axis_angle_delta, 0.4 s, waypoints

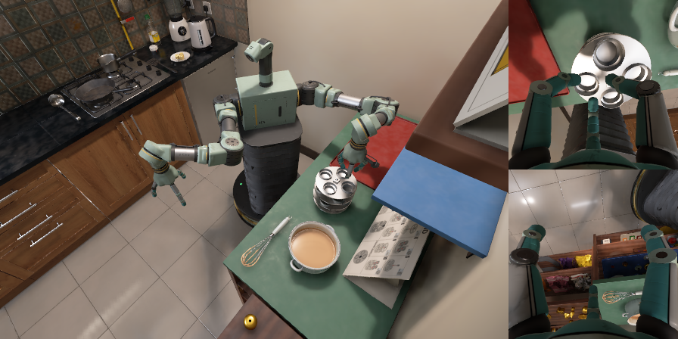R 427 -484 188, 0 0 -100, 0 100 0, 142, tips 0 -82 147, 71 41 147, -71 41 147. L 493 255 201, 0 0 -100, 84 -54 0, 42, tips 0 29 146, 25 -15 146, -25 -14 146. Base. Camera 1110 -201 1069, -63 6 -77, 17 98 -6

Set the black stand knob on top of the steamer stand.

right position: 0.0 0.0 0.0
left position: -7.6 1.5 0.1; rotation: 0.01 0.00 1.00 29.5; gripper: 4.7; thumb: 0.0 0.3 0.1; index: 0.2 -0.1 0.1; middle: -0.3 -0.1 0.1
base: 0.0 0.0 0.0
